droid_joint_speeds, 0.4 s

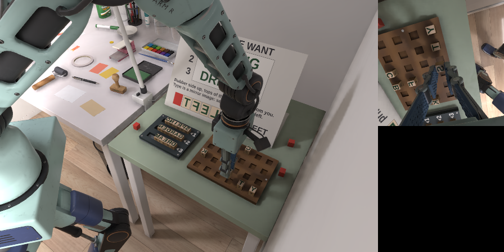R joints 13 44 24 107 -30 35 -105, 506 44 68, 1 0 -100, -71 -70 0, 17. Torso joints 356. Base. Camera 316 -364 673, 14 69 -71, 98 -21 -1

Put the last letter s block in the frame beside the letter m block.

[-0.27, -0.21, 0.00, 0.34, 0.01, -0.14, 0.35, 1.00, 0.000, 0.000, 0.000, 0.000]
